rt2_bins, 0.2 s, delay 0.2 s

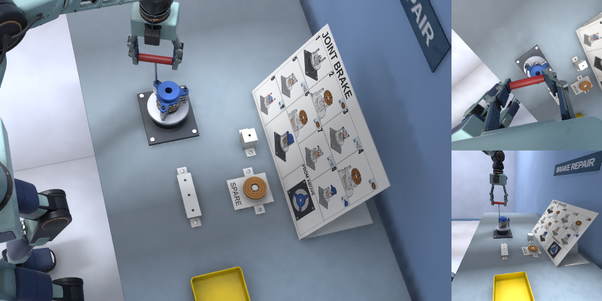R 462 208 1043, 1 0 -100, 94 -35 1, 78. Base. Camera 278 -641 2384, 19 39 -90, 96 -25 9

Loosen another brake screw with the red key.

0 128 128 128 128 128 128 129 128 128 128
